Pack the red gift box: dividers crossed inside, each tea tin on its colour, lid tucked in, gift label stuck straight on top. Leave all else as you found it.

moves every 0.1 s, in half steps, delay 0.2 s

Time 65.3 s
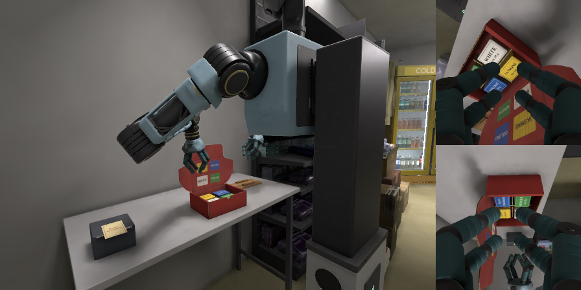C506 R540544513453582467558500419017t519483631i519516630m481515630r481484630e631475499 L474545458512598513409506540018t519517630i519483630m481483630r481516630e449508378

R420504524500498500500 L420470550511568502500m500497501r500503501
R397510526r500499500 L430484553508562502500
R403526509 L460514546508544502500
R424542486e422520516 L494544534505524503500
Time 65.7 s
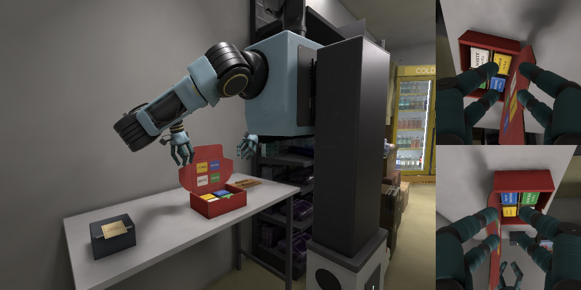C506 R531544516454582466559500419022t519481631i519519631m481519631r481481631e625475502 L461540465516598512429503571021t519519631i519482631m481482631r481518631e447503382

R448546470 L516556519
R465542469502500501500 L523552512
R480526479 L517532506
hold
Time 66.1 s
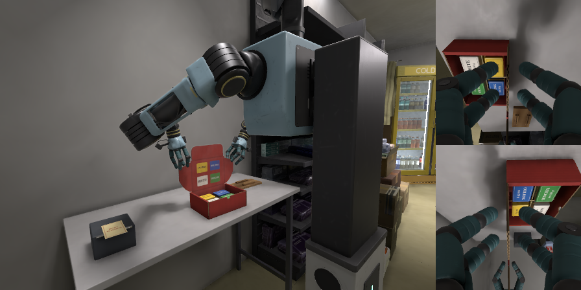C506 R517551514454582466559500420022t519481631i519519631m481519631r481481631e610479505 L458547471517598512441501581022t519519631i519481631m481481631r481519631e449502388

hold
hold
hold
hold
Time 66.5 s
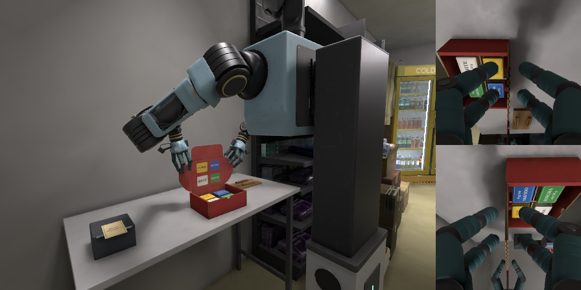C506 R515554513454582466560500420022t519481631i519519631m481519631r481481631e608481506 L460550472517598512441500580022t519519631i519481631m481481631r481519631e450504388

hold
L501500498
R503500499 L503500499
hold
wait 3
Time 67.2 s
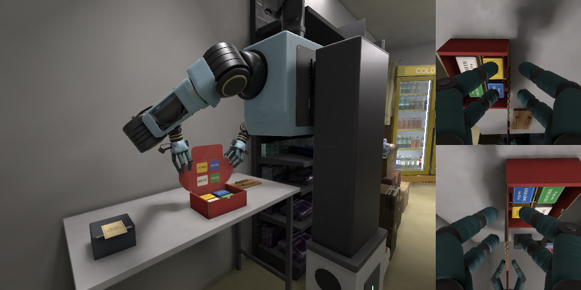C506 R516554513454582466560500420022t519481631i519519631m481519631r481481631e608481505 L460550472517598512441500580022t519519631i519481631m481481631r481519631e450504389

Rt500505500i500494500m500496500r500506500 Lt500495500i500504500m500506500r500495500
hold
Rt500505500i500494500m500496500 Lt500495500i500504500m500506500r500495500
Rt500505500i500494500m500496500r500506500 Lt500495500i500504500m500506500r500495500
Rt500505500i500494500m500496500r500506500 Lt500495500i500504500m500506500r500495500
Rt500505500i500494500m500496500r500506500 Lt500495500i500504500m500506500r500495500
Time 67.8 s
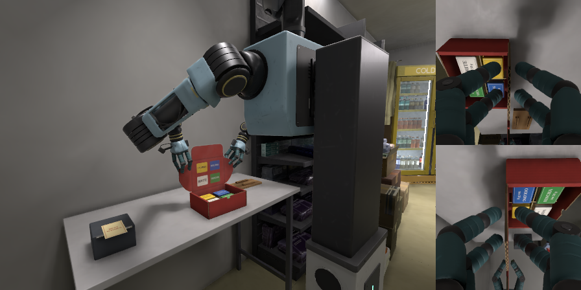C506 R516554513454582466560500420011t519486631i519513631m481515631r481486631e608481505 L460550472517598512441500580013t519514631i519485631m481487631r481514631e450504389

Rt500505500i500494500m500496500r500506500 Lt500495500i500504500m500506500r500495500
Rt500505500m500496500r500501500 Lt500495500i500504501m500501500r500495500
Rt500500499i500499499m500496500 Lt500499500i500504500r500495500
Rt500499499m500496500r500500499 Li500505500r500499500
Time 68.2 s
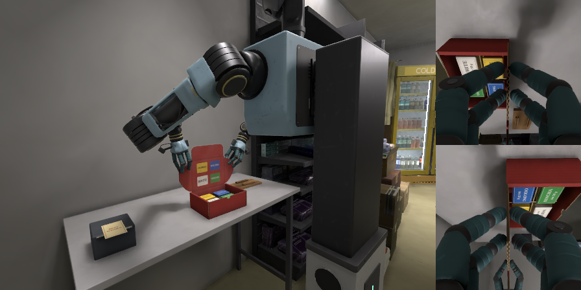C506 R516554513454582466560500420001t519491631i519508632m481511631r481491632e608481505 L460550472517598512441500580003t519509631i519489631m481492632r481509631e450504389

Rm500495500 Lt500494498i500507497m500511496r500493497
Rt500506498i500491497m500495498r500509497 Lt500489495i500513494m500518492r500486493
Rt500512496i500484493m500489494r500516493 Lt500485493i500518490m500522489r500480489
Rt500515493i500480490m500484490r500522489 Lr500480489
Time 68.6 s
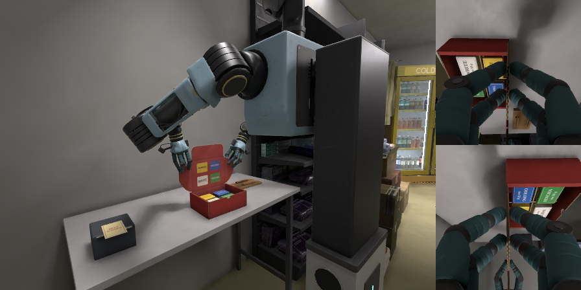C506 R516554513454582466560500420001t519490631i519508631m481507631r481490632e608481505 L460550472517598512441500580000t519508632i519492632m481492632r481508632e450504389

R503498495498508499500m500483490 L503498495497492498500t500487493
R506498490495520497500t500513494 L504498493494476494500
R509498485491532495500i500480489 L508498491491464492500
R509498482490538494500t500512494 L509498489490456489500
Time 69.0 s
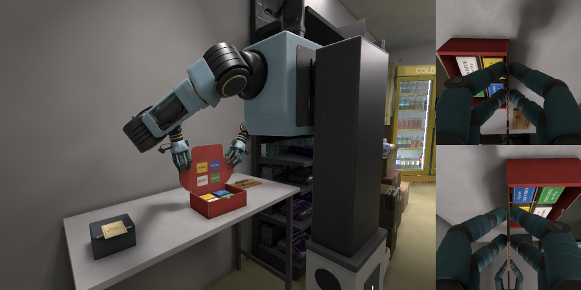C506 R516554513453582467558499418000t519493630i519507631m481507630r481493631e609480505 L460550472517598512439501579000t519506631i519492631m481493632r481506631e450504389

R508498479490540494500 L512498488490456489500
R508498479489540495500e517486499 L512498488491454488500
R506498478488540497500m500482490r500518490e514482499 L513498489493456489500
R505500480487540499500e513488498 L513498489493454489500
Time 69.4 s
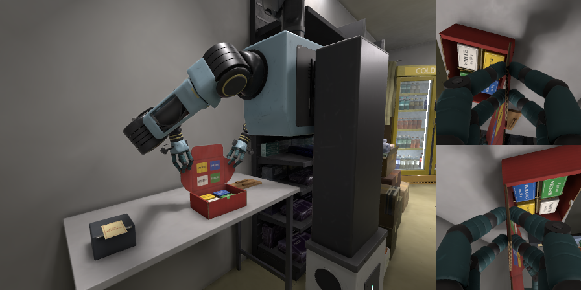C506 R517554511450582472540494409000t519493631i519506631m481507631r481494631e613479505 L462550471520597511423509563000t519506631i519493631m481493632r481506631e450505388

R504500479487540499500e513490498 L514498492494454487500
R502500478487540499500 L514498492495454485500
R500500477488540500500 L514500492497456486500
R499500478487540502500 L515500495497456486500
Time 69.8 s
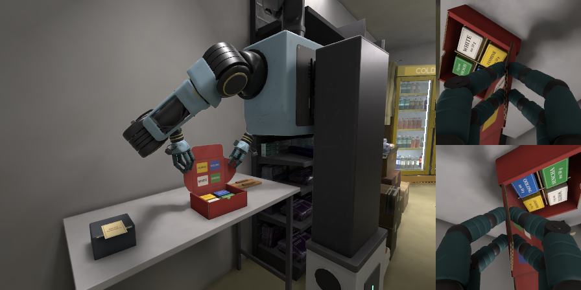C506 R518554507444581480514485402000t518493631i519506631m481508631r481494631e617476505 L464550469524596513408518536000t519506631i519492631m481493632r481506631e451508385

R497500477489540503500 L515500495499456486500
R497502477488540504500 L517500496500454484500
R499502476491540506500 L518500494504454486500
R498504473492538509500 L521502492507454488500
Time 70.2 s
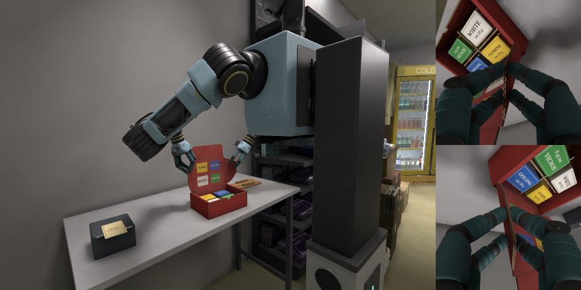C506 R518554505441580488492479402000t518493630i519506631m481508631r481494631e618474504 L466550468527595518404525513000t519506630i519492631m481492632r481506631e452510383

R497506470496538514500t500512495i500481490m500480489r500516491 L522502490512456491500t500489495i500519489m500522488r500482490
R498508468498538518500 L524504487515458491500
R498510468502538520500 L524506487520458491500
R499510471503538523500 L526506488523458493500
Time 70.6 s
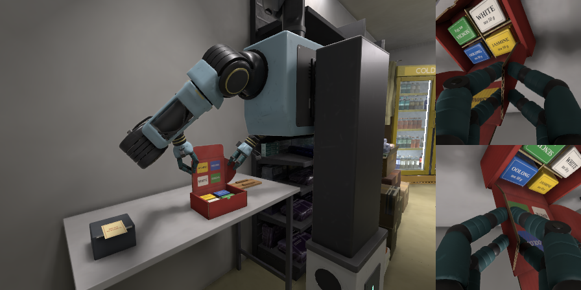C506 R517554500435576501469474409000t518493630i519507631m481508631r481494630e622478503 L470550467527591531407533484000t519505630i519491631m481492632r481506631e453514373

R498512473504536524500 L526508488525460494500
R498514473505536526500 L527510486526462495500
R502518473513528529500 L528514482531470500500e532522428
R511524471523518531500i500479488r500516492 L527522475534482509500
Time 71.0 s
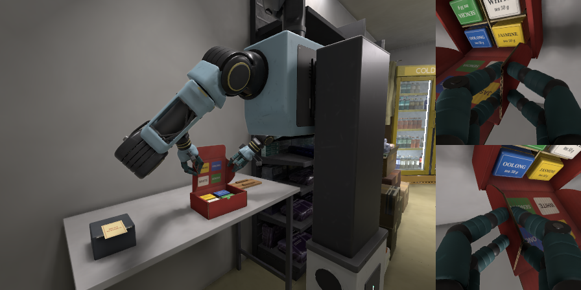C506 R517556496429568515454470416000t518494630i519508632m481508631r481494630e626487499 L474552466521586547413538468000t519505630i519491631m481492632r481506631e455517365

R518530471533508530500e520560460 L527528467537494520500
R519536472538502530500 L528532466538500526500
R518538474538500530500 L527536467539500528500m500523487r500484492
R519542477538500530500 L526540469539500528500
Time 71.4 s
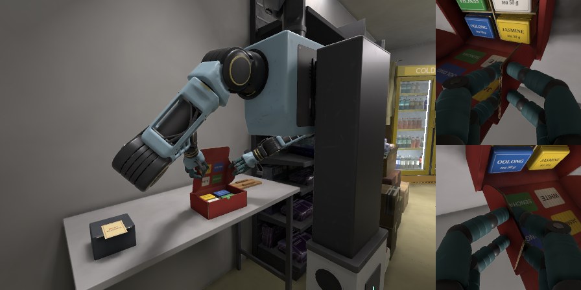C506 R518559491421553531449471419000t518494630i519508632m481509631r481494630e629499493 L478555462509576565417541464000t519505630i519491631m481492632r481505630e461519351

R515536479532500524500 L521534473533502523500
R510522487521500515500 L515520483519502514500
Rt500510496i500478488m500478488r500515493 L507508493
hold
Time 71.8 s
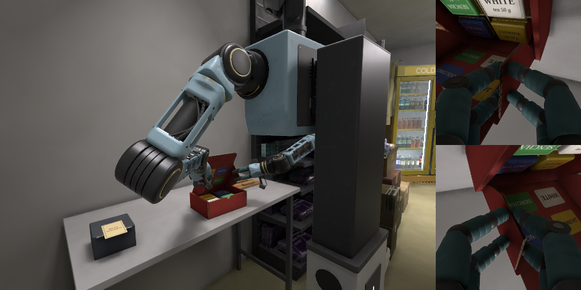C506 R521565487414531541452481414000t518494630i519508632m481509631r481495630e630508486 L482560457498560580410534472000t519505630i519491631m481492632r481505630e470520338

R501502498
hold
Rt500509496i500480489m500480488r500514493 Lt500495498i500511495m500512494r500491496
Rt500508497i500481490m500481489r500513494 Lt500499500i500499500m500499500r500501500
Ri500482491m500482490r500512495 Lt500502500i500498500m500498500r500502500
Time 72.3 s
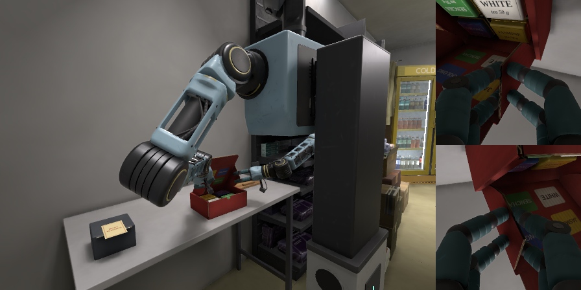C506 R522566487413527542453483413000t518494630i519508632m481509631r481494630e630510485 L482561456496557582409533473000t519505630i519491631m481492632r481506630e472521336

Rt500507497r500511495 Lt500504500i500496500m500496500r500504500
Ri500483491 Lt500507500i500495499m500493499r500506500
Rt500507498m500483491r500510496 Lt500508500i500496499m500495498r500507500
Lt500507501i500500499m500498499r500507501
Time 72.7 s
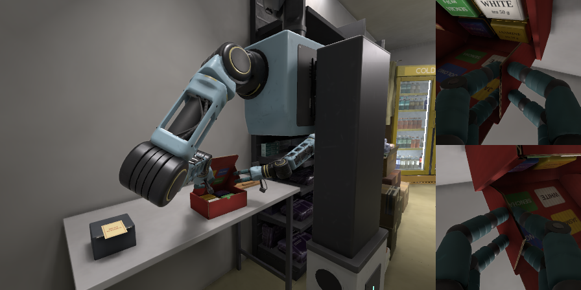C506 R522566487413527542453483413000t518494630i519508632m481509631r481494631e630510485 L482561456497557582409533474003t519507630i519488632m481489633r481508630e472521336

Rt500507498i500483492 Lt500506501i500501500r500503500
L504498493505500503500m500501500
Rr500509496 L511492481513500510500r500499500
Rm500484491 L523484467523502516500t500499500
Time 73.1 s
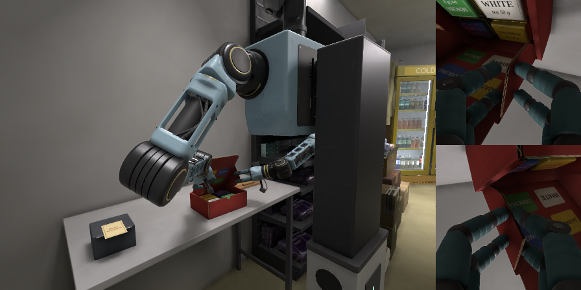C506 R522566486413527542453483413000t518493631i519508632m481509631r481494631e630510485 L483561456497557582409533474014t519515631i519485631m481485631r481515631e472521336

L531476453530502523500t500497500
L513474445526510530500
L473476444511524535500
L443474458494538541500
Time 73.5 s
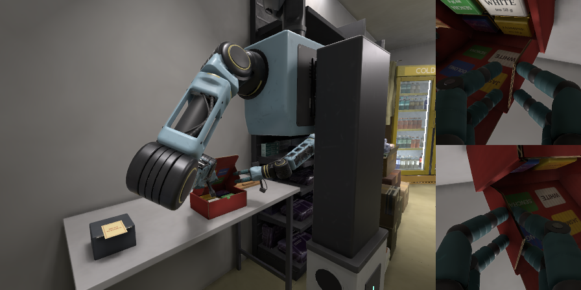C506 R522566487413527542453484413000t518493631i519508632m481509631r481494631e630510485 L485559452493547588407528478014t519516631i519486631m481486631r481514631e479520329

L434468481479546541500
L442462502472548542500
L449458511469546542500
Rt500506498r500508497 L456454515469544542500
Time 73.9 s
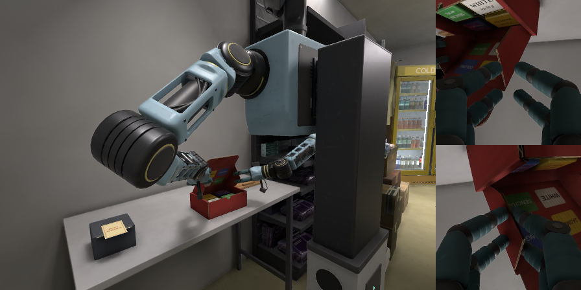C506 R522566487414527542453484413000t518493631i519508632m481509631r481494631e630510485 L479554445501545589400506498012t519514631i519486631m481486631r481514631e466505324

L466450517469544542500
L485444521469548542500
L506436529469550540500e480520551
L532428536469552540500e482546576
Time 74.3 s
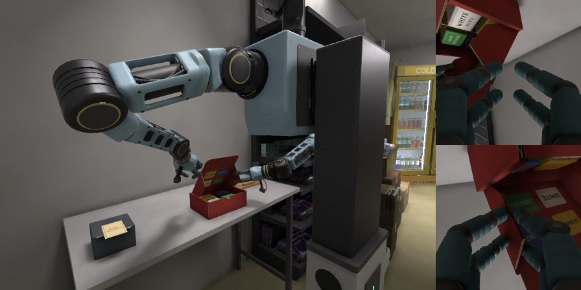C506 R522566487414527542453484413000t518493631i519508632m481509631r481494631e630510485 L471547447509563577405483526012t519514631i519486631m481486631r481514631e447486335

L558420543469550540500
L584418547472548539500
L607426551475542536500
L624448550481532528500
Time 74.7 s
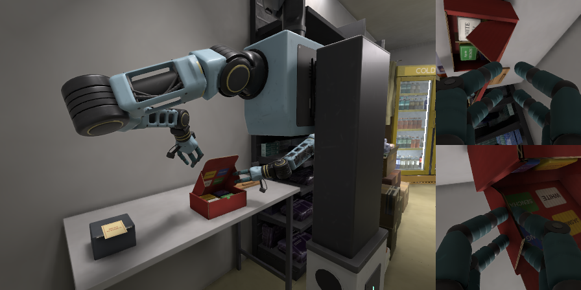C506 R522566487414527542453484413000t518493631i519508632m481509631r481494631e630510485 L474535453513579560424470557012t519514631i519486631m481486631r481514631e444492347

L636476546490518517500
L639498541495508509500
L638510535
L620512529
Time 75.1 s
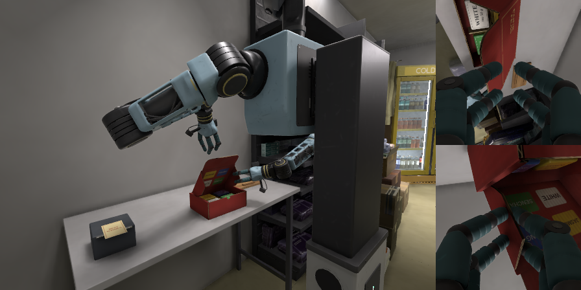C506 R522566487414527542453484413000t518493631i519508632m481510631r481494631e630510485 L494526462509588547444466575012t519514631i519486631m481486631r481514631e445501378

L594510522
L560506513
L530502504
hold
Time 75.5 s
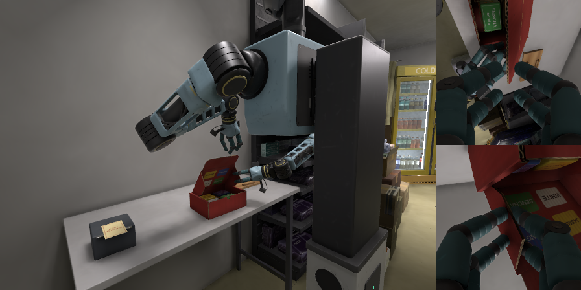C506 R522566487414527542453484413000t518493631i519507632m481510631r481494631e630510485 L516528468508589546445466576012t519514631i519486631m481486631r481514631e455505398

hold
L499500497
hold
hold
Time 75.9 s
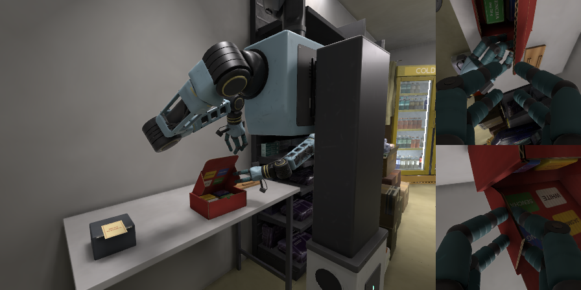C506 R522566487413527542453484413000t518493631i519507632m481510631r481494631e630510485 L520528469509588546445466576012t519514631i519486631m481486631r481514631e458506401

Ri499483491 L495510504
L490522508500498500500
L488530512
L489534510
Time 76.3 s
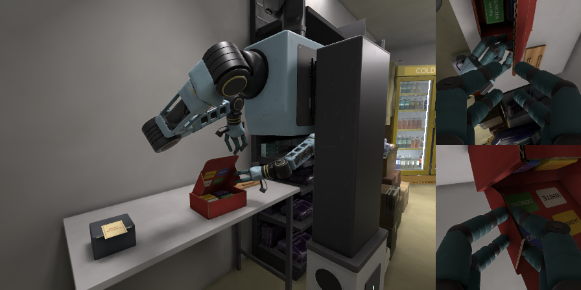C506 R522566487413527542453484413000t518493631i519507632m481510631r481494631e630510485 L519530469509588546445466576012t519514631i519486631m481486631r481514631e457506400

L496534500502500501500
L504536490503500502500
L510536483505500503500
L513538482505500503500
